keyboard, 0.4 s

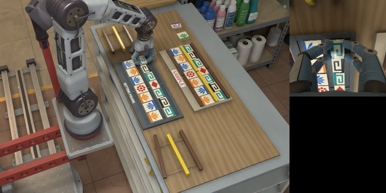R -9 1119 1167, -5 99 14, 94 0 33, 21, tips 18 -18 145, 18 18 145, -18 23 146, -18 -24 146. Base. Camera 1165, 0 77 64, 100 0 0

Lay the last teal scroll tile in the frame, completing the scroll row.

> a1 f7 x15
